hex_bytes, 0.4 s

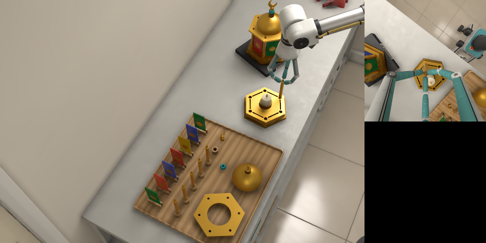R 267 1282 1018, 0 100 -1, -41 0 -91, 13, tips 0 -13 198, 11 7 199, -11 7 199. Base. Camera 2274, -7 83 55, 100 8 0

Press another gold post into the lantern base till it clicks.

7FD80E7A7800800800E3A8007EE80480E80C807800800800800800800
